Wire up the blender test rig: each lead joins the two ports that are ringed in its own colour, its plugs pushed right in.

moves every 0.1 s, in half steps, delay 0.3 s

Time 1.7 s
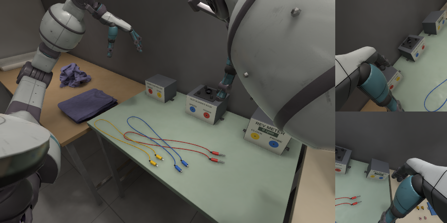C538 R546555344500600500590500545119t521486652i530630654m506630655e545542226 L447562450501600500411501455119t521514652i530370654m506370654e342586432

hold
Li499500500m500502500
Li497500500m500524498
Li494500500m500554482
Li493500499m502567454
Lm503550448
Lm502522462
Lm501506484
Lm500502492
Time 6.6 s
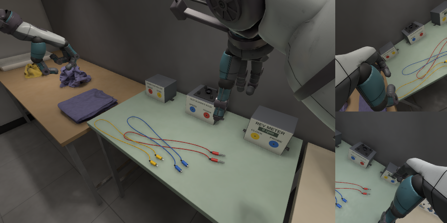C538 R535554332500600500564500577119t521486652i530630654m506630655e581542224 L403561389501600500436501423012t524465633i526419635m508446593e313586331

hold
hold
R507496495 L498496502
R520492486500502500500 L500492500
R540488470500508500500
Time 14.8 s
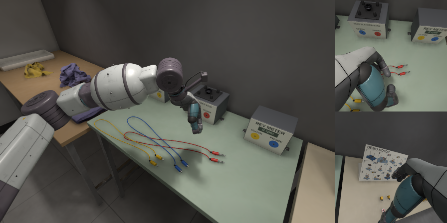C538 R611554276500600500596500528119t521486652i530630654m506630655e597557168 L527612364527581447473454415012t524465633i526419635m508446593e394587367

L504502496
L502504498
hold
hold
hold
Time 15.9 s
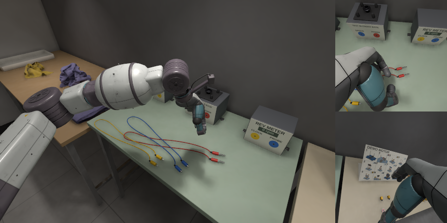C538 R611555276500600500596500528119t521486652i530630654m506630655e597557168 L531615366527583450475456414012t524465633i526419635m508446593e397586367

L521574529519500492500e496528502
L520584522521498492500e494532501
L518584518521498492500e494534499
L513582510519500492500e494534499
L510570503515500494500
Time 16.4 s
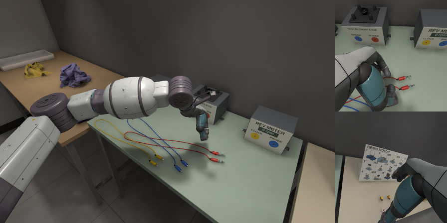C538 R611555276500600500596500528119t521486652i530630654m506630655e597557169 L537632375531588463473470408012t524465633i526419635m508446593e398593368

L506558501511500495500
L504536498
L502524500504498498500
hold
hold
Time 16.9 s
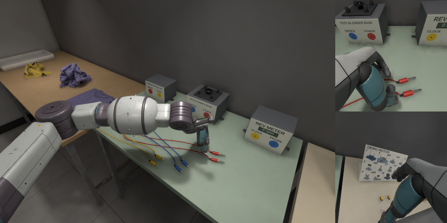C538 R611555276500600500596500528119t521486652i530630654m506630655e597557168 L540648377534590473472482406012t524465633i526419635m508446593e398600368

hold
L500500500
hold
L506502499
L515504496500502500500
L525510493
L533514492500502500500
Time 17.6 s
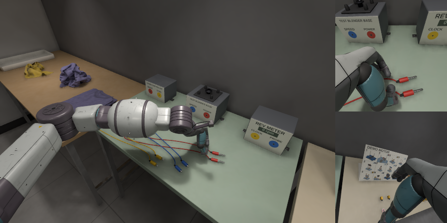C538 R611555276500600500596500528119t521486652i530630654m506630655e597557168 L540650377535590474473483405012t524465633i526419635m508446593e398601368

L533516492e532502500
L527518493500502500500
L515518496
L504520498t500498500i500501500
L500516500t500495500i501505500
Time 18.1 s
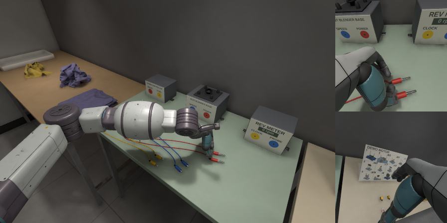C538 R611555276500600500596500528119t521486652i530630654m506630655e597557168 L547653375534590473471483406012t524465633i526419635m508446593e405602367

L500510500
Li501505500
Li500505500
Lt500499500
Lt499498500i500505500
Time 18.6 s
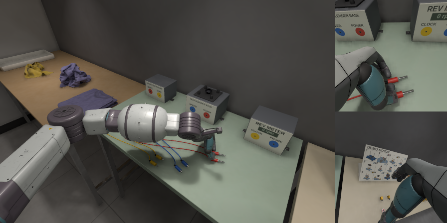C538 R611555276500600500596500528119t521486652i530630654m506630655e597557168 L548656375534590473471483406005t525460633i527423635m508446593e406604367

Lt500497500i501505500
Lt500496500i501505500
L500502500t500501500i500501500
Lt500498498i500502498m500500499
Lt500496498i500503498m500501496
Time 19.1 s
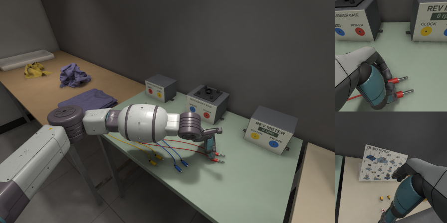C538 R611555276500600500596500528119t521486652i530630654m506630655e597557168 L548656375534590473471483406000t524458633i527429636m508446593e406604367

L500498500t500494498i501505498
L500494500i501505498m500500496
L500480500500496500500m500500496
L500466502500492500500t500497499i500504498m501500496
L495454506500484500500m501500496e506476501
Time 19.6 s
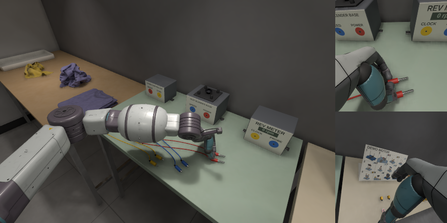C538 R611555276500600500596500528119t521486652i530630654m506630655e597557168 L548656375534590473471483406000t524457633i527430636m508447590e406604367

L491452509500476500500i501504498m500500496e506472501
L488452515502470500500e508472501
L485460522502466502500m500499497e508478501
L480468530500464502500t501495498i501505497e508480501
L478472534500464500500i501506497m500499497
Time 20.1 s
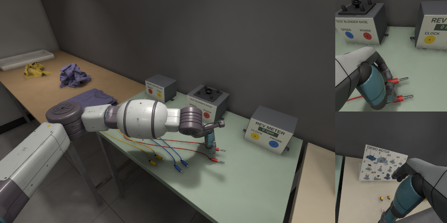C538 R611555276500600500596500528119t521486652i530630654m506630655e597557168 L547646376538590478484483403000t524457633i527430636m509446583e407598367

L476482537500464502500t501494497m500499498
L477486542500462502500t500493497i501507496m500499498
L477494542502464502500i501508496
L479500542502464500500e510494499
L481506542502466500500t501492497e512494499
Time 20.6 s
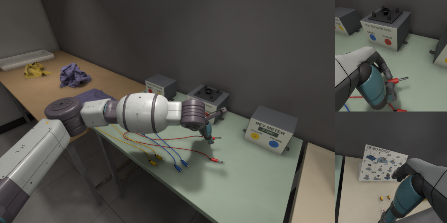C538 R611555276500600500596500528119t521486652i530630654m506630655e597557169 L542639385542590490515482403000t525457633i527430636m509445580e409595368

L483506540500466502500t500494498i501506497
L484510538500468502500t500495498i501505497m500500499
L487512539500468502500t500497498i501504497
L489516541502466500500m500501500
L493514541502466500500m500500501
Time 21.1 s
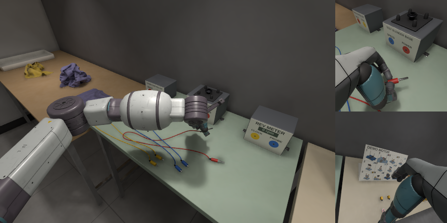C538 R611555276500600500596500528119t521486652i530630654m506630655e597557169 L537640396543590504544483412000t524457633i527430636m509444579e412595367

L497516544500464500500e539502494
L501518544500464502500t501497499m500500501e545500493
L509518541500466502500t501496499m500500501
L514518540502472502500t501495499i501505498
L514510532502480500500t500494498i501506497
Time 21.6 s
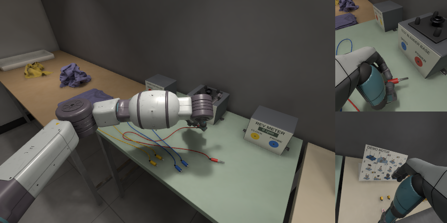C538 R611555276500600500596500528119t521486652i530630654m506630655e597557168 L535643408540590516569482430000t524458633i527430635m509444579e420596366

L510506519502490500500m500500499
L505502509
Lt501497499i501504498
hold
Lm500500501
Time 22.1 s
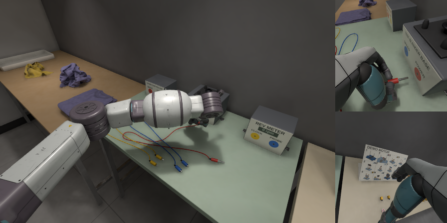C538 R611555276500600500596500528119t521486652i530630654m506630655e597557169 L537647416536590523580483443000t524457633i527430636m509444580e429598364

Lt500497499
L502498504
L503498508
L506496515500500498500
L510496517
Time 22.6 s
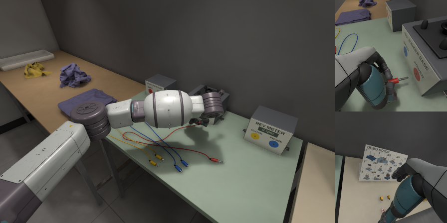C538 R611555276500600500596500528119t521486652i530630654m506630655e597557168 L538647416536590524580483443000t525457633i527430636m509444580e429598364

L510496517
L511498513
L509498511
L509498511e508492497
L507500509
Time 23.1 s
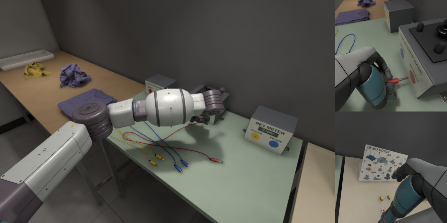C538 R611555276500600500596500528119t521486652i530630654m506630655e597557168 L540646420536590523580482443000t524457633i527430636m509444580e432598364

L505500507
hold
hold
hold
L502500502t501496498i501505497m500500501
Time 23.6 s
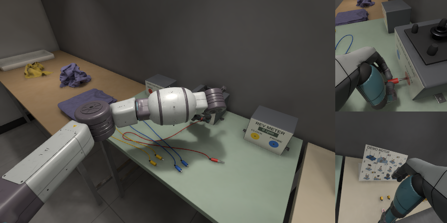C538 R611555276500600500596500528119t521486652i530630654m506630655e597557168 L541646422536590524580482443000t524457633i527430636m509444580e434597363

L506500505t501493497i501508496
L507502507t501490496i502510494
L507502509m500500499
L509502509t501489496i502511494
L511502509t502489495i502512493m500500498
L513502512t502486494i502514492
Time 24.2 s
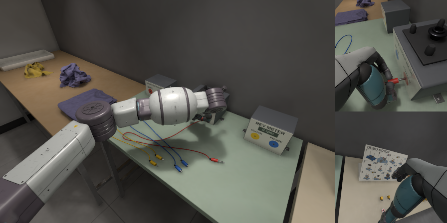C538 R611555276500600500596500528119t521486652i530630654m506630655e597557168 L542646423536590523580483443000t524457633i528430636m509444581e436597363

L513504514t503484492i503516490
L513504514t503482491i503518488
L513504514t504480490i504520487
L514504516t506479489i505522485
L518504516
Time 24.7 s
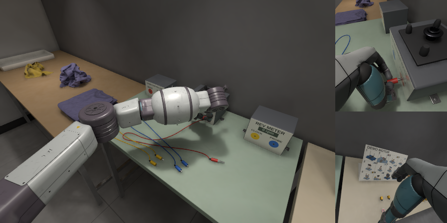C538 R611555276500600500596500528119t521486652i530630654m506630655e597557168 L544646425536590524580483443000t523456633i527430636m509444579e439597362

L518504518t506479489i504522486
L516504516
L517504514
L515504512
L515504512
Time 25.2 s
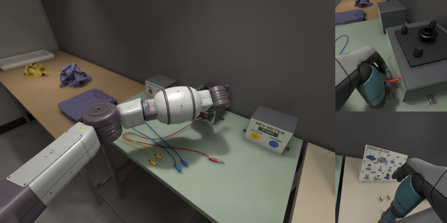C538 R611554276500600500596500528119t521486652i530630654m506630655e597557169 L546646427536590524580483443000t521456632i527429636m509444579e442597361

hold
L513506512
L513506512500502500500
L511506509t506484492i504517489
L503502506t502495498i501506497
L498498502500502500500t500501500i500500501e488490503
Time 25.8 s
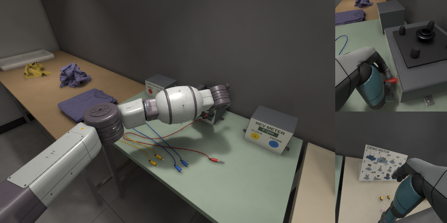C538 R611554275500600500596500528119t521486652i530630654m506630655e597557168 L547646428536590524580483443000t519455632i527429636m509444579e443597360

L496498500i500499500
Lt500501500i500499500
Lt500501500i500499499
L500498500t500503500i500496500
L498496500t502508501i499491499m500501504
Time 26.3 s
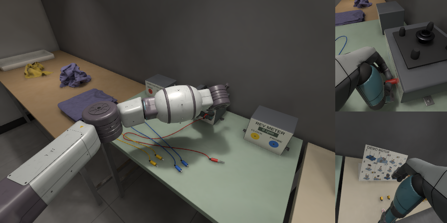C538 R611555276500600500596500528119t521486652i530630654m506630655e597557168 L547645428537590524580483442000t519457632i527428637m509444579e441596361

L494490497t504511500i499491499m500502508
L487482488500504500500t503506501i499495499m500502509
L479476475500508500500t503501501m500500508
L472476463502518502500m500499506
L467478454502526504500m500499504e429488518
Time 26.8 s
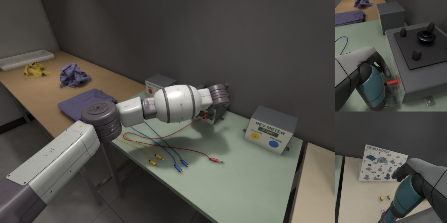C538 R611555276500600500596500528119t521486652i530630654m506630655e597557168 L545644427537590523579483442013t523466633i526419635m509447586e439595362

L470482448502532504500m500500503e426486518
L474484447502534502500e426488516
L480490443504536504500
L484488444504536502500
L487492440502536502500
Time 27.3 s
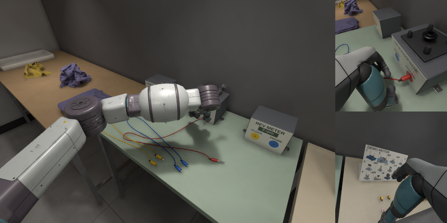C538 R611555276500600500596500528119t521486652i530630654m506630655e597557169 L538638415539590517565486425012t524465634i526419635m509446593e422593366

L487496440502536502500
L491498441502536502500e451494502
L493500441504536502500
L497504441504536502500
L497510441504534502500
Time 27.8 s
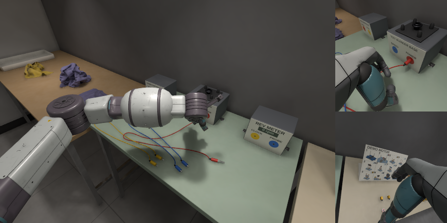C538 R611555276500600500596500528119t521486652i530630654m506630655e597557169 L535637400541591508538491408012t524465634i526419635m509446593e408592368

L498510443502534500500
L500512444502534500500e466504500
L502518444502536500500e472504499
L504522444504536500500e474508499
L506528446504536498500e474514499
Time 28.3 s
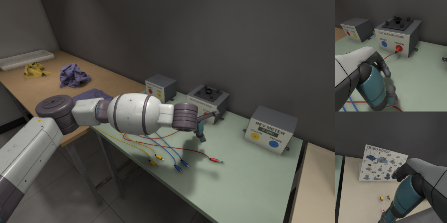C538 R611555276500600500596500528119t521486652i530630654m506630655e597557168 L534639384541591499509495400012t524465634i526419635m509446593e400593368

L508534451504534498500
L508534463502530498500
L509534471502524498500
L508528481500514498500
L507520491500506500500
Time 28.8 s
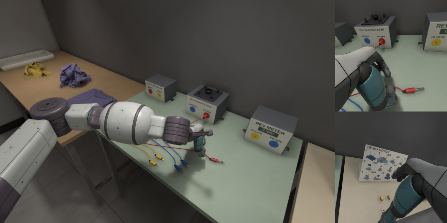C538 R611555276500600500596500528119t521486652i530630654m506630655e597557168 L536646371539592491479500402012t524465634i526419635m509446593e394597367

L504508496
hold
hold
hold
L506502499
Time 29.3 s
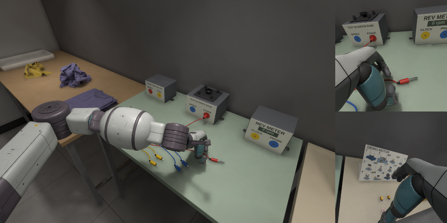C538 R611555276500600500596500528119t521486652i530630654m506630655e597557168 L537650368539592489472500404012t524465634i526419635m509446593e394599367

L514506498500502500500
L527510493e526500501
L533514492500502500500e530502501
L533516490e530502501
L525520493500502500500e522508501
L515518496
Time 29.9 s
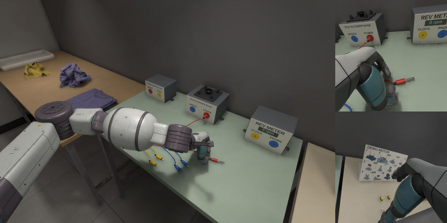C538 R611555276500600500596500528119t521486652i530630654m506630655e597557168 L542652367539592489471500404012t524465634i526419635m509446593e399599368

L506518499t500499500i500502500
L502514500t500496499i501505500
L500508500
Lt500496500i501505500
Lt500498500i500505500
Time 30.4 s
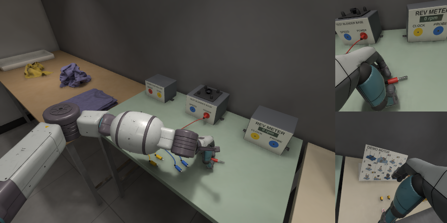C538 R611555276500600500596500528119t521486652i530630654m506630655e597557168 L545656366538592488470500405010t524464634i526421635m509446593e403602367

L500500500i500505500
Lt500497500i500505500
Lt500496500i501505500
Lt500501500i500501500
L500496500t500498498i500502498m500500499
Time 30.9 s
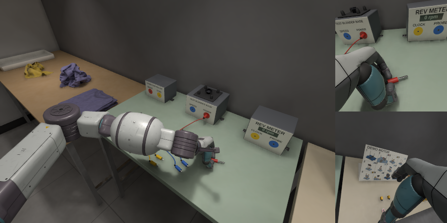C538 R611555276500600500596500528119t521486652i530630654m506630655e597557168 L545657366538592488470500405002t524460633i527428636m509446593e403602367

L500492502t501495497i501505496m500500496
L495476506500498500500t501492496i501507496
L486460513498494500500t501493497i501506497m500500496
L473446527498488500500t501493498i501507498m500500496e476472501
L459444542498484502500m500500496e468468500
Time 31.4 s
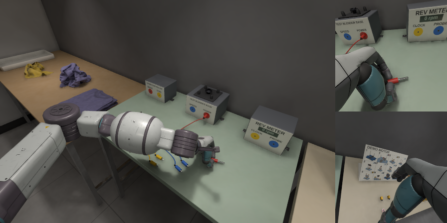C538 R611555276500600500596500528119t521486652i530630654m506630655e597557168 L545655366538592488471500404000t524458632i527430635m509446590e402601368

L447448556498480502500i501507497m500500496e458472499
L441458562498478502500t501492497m500500496e452478498
L434468569498476502500e452484497
L434472569496476502500m500500496e454486495
L431478573496476500500e450490494
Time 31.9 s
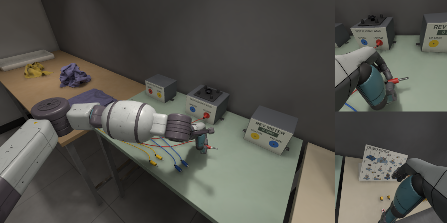C538 R611555276500600500596500528119t521486652i530630654m506630655e597557168 L534642378540591492485498401000t524458633i527431635m509446584e393595367

L431484573498476500500e455492493
L431488573498476502500m500499498e457496493
L433484575498476502500e459494493
L429496574496474502500e462498494
L431492577498474500500e463496492
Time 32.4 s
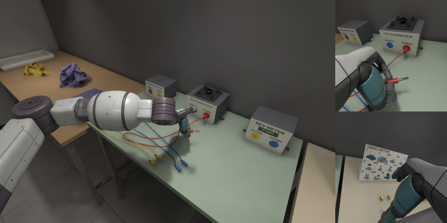C538 R611554276500600500596500528119t521486652i530630654m506630655e597556168 L517636396541591498506495400000t524458633i527431635m509446580e381592366

L431494577498474500500e467496492
L429500576498474500500e471502493
L429502578496474500500e475504493
L430500581498476500500e477500493
L430506581498476500500e479498494
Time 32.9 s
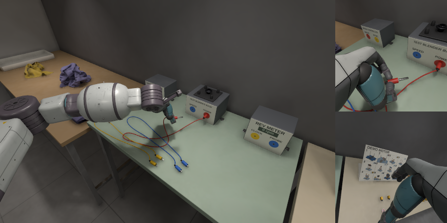C538 R611555276500600500596500528119t521486652i530630654m506630655e597558169 L499635416541591504528492404000t524458633i527431635m509445579e372592364

L431508579498474500500e481500494
L433506579498474500500e490500497
L435510577498474500500e490504497
L437512577498476498500e496504500
L437512579498476498500e500504500
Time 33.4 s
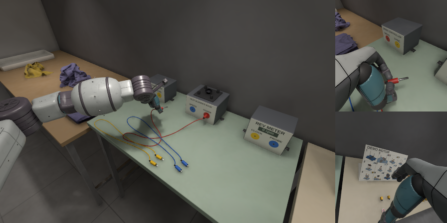C538 R611555276500600500596500528119t521486652i530630654m506630655e597557168 L481636437540591510549489413000t524458633i527431635m509445579e366592362

L438514581498474500500e506504501
L440516582498474500500e514504504
L444522582498476498500e519506506
L450520583500476498500
L457520580500476498500
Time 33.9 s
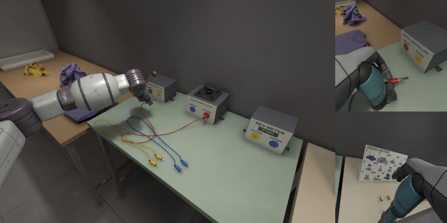C538 R611555276500600500596500528119t521486652i530630654m506630655e597557168 L465640458538591516566485426000t524458633i527431635m509445579e367593363

L467522575500478500500
L480520566500482500500
L494516554502488500500
L502510536502492500500
L504506521
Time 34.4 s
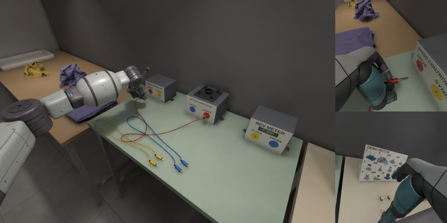C538 R611555276500600500596500528119t521486652i530630654m506630655e597557168 L454645478536591521578482441000t524458633i527431635m509445579e377595365

L505502509
hold
hold
hold
L504500504
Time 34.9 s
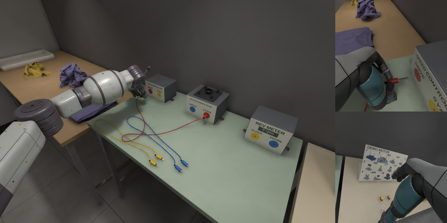C538 R611555276500600500596500528119t521486652i530630654m506630655e597557168 L455646483536590523581483443000t524458633i527431635m509445579e383596366

L505498509e512492501
L509498513502498498500
L512496517
L512500516
L511500513
L509500511
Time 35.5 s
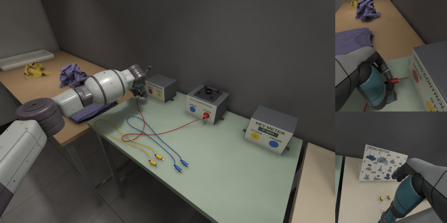C538 R611555276500600500596500528119t521486652i530630654m506630655e597557168 L456646485536590524581483444000t524458633i527431635m509445579e386595367

L507500511
L505500509
L506500505
hold
hold
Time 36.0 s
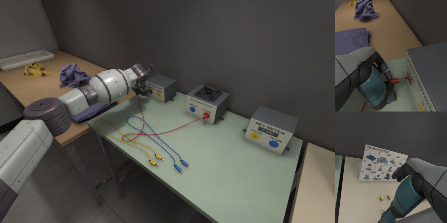C538 R611555276500600500596500528119t521486652i530630654m506630655e597557168 L458646488536590524581483444000t524458633i527431635m509445579e392596367

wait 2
L502500502t502490496i502509495m500500501
L504500504t503484492i503515491
L507502507t504478488i504520487
L509502509
L511502509t503478488i503521486m500499499
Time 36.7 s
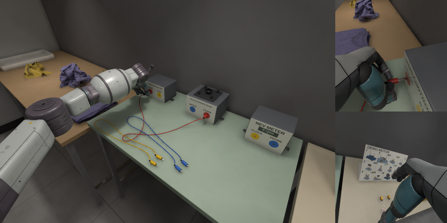C538 R611555276500600500596500528119t521486652i530630654m506630655e597557168 L459646489536590525581483444000t524458633i527431635m509445579e393596367

L511500509
L513502510t504478488
L513502510
L513502510
L515502512
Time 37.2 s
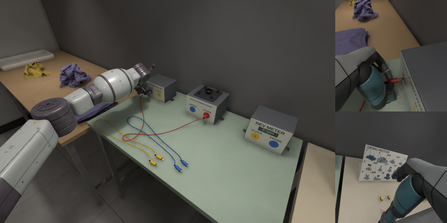C538 R611555276500600500596500528119t521486652i530630654m506630655e597557168 L461646491536590525581483444000t524457633i527431636m509444579e398596368

L517504512
L517504512
L519502512500500500500
L519502512
L519504512
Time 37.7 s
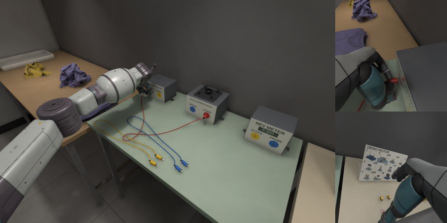C538 R611554276500600500596500528119t521486652i530630654m506630655e597557168 L463646493536590525581483444000t524457633i527431636m509444579e402596368

L519504512
L519504512
hold
hold
hold
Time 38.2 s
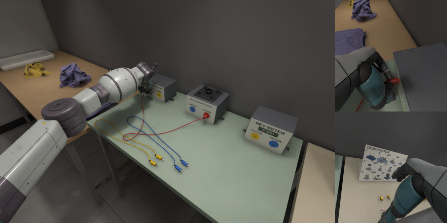C538 R611554275500600500596500528119t521486652i530630654m506630655e597557168 L464646494536590525581483445000t522456632i527430636m509444579e406596367

L506502503t503489495i502512494
L494498497t501500500i500501500
L494498497t500501500i500499500
L496498498
L500498498t500501499i500499499
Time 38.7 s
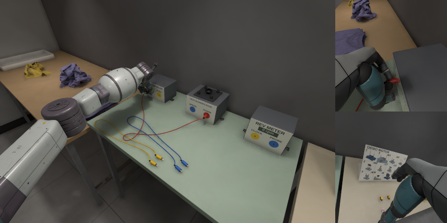C538 R611555276500600500596500528119t521486652i530630654m506630655e597557168 L464646494536590525581483444000t521457633i527430636m509444579e404596368

L500498500i500499499
L498494500t500505500i499495499m500500501
L496490496t502508501i499489499m500501506e490488501
L488482484500502500500t502506501i499491500m500500507
L482474468500508500500t502503501i499495500m500500507
